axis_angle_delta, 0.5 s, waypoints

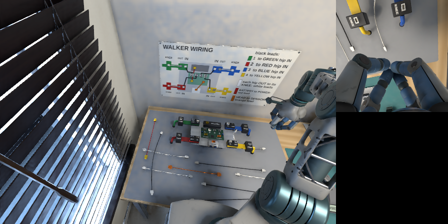R 571 -256 189, 0 0 -100, 56 -83 0, 14, tips 0 -18 157, 10 0 157, 0 15 158, -9 0 158. Base. Camera 17 178 805, 65 13 -75, 19 -98 0

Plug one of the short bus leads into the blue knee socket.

position: -2.9 -0.5 -0.4; rotation: 0.00 0.00 -1.00 31.0; gripper: 1.2; thumb: 0.0 0.0 -0.1; index: -0.1 0.0 0.0; middle: 0.0 -0.1 -0.1; ring: 0.0 0.0 0.0
base: 0.0 0.0 0.0
